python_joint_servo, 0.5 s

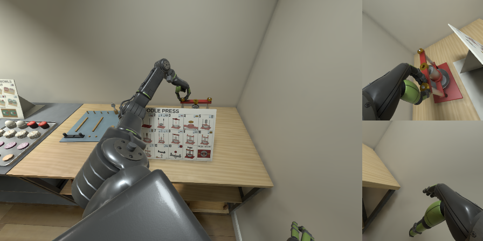R joints 26 47 -90 129 -47 -86 96, 368 -134 72, 58 0 -81, 81 -1 58, 96, tips 15 -12 123, 21 106 124, 4 106 125, -13 107 122, -28 104 102. L joints 41 61 -1 63 75 -88 -45, 489 568 237, 0 0 -100, -90 43 0, 19, tips 20 -30 124, 24 -63 125, 6 -64 124, -10 -43 56, -22 -42 51. Torso joints 452. Base. Head 51 43. Camera 73 66 647, 46 57 -68, 78 -63 0
right.servo_j([0.461, 0.813, -1.575, 2.253, -0.815, -1.494, 1.678])
right.gripper.move(0.096)
right.move_thumb(0.015, -0.012, 0.123)
right.move_index(0.021, 0.106, 0.124)
right.move_middle(0.004, 0.106, 0.125)
right.move_ring(-0.013, 0.107, 0.122)
right.move_little(-0.028, 0.104, 0.102)
left.servo_j([0.724, 1.060, -0.025, 1.093, 1.309, -1.541, -0.783])
left.gripper.move(0.019)
left.move_thumb(0.020, -0.030, 0.124)
left.move_index(0.024, -0.063, 0.125)
left.move_middle(0.006, -0.064, 0.124)
left.move_ring(-0.010, -0.043, 0.056)
left.move_little(-0.022, -0.042, 0.051)
torso.move(0.452)
base.move(0.000, 0.000, 0.000)
head.move(0.895, 0.742)

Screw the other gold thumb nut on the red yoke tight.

right.servo_j([0.461, 0.814, -1.575, 2.254, -0.815, -1.493, 1.680])
left.servo_j([0.467, 1.101, 0.033, 1.496, 0.883, -1.411, 0.262])
left.gripper.move(0.029)
left.move_thumb(0.020, -0.025, 0.124)
left.move_index(0.024, -0.068, 0.124)
left.move_middle(0.006, -0.069, 0.125)
left.move_ring(-0.010, -0.042, 0.056)
left.move_little(-0.022, -0.041, 0.051)
head.move(0.892, 0.741)
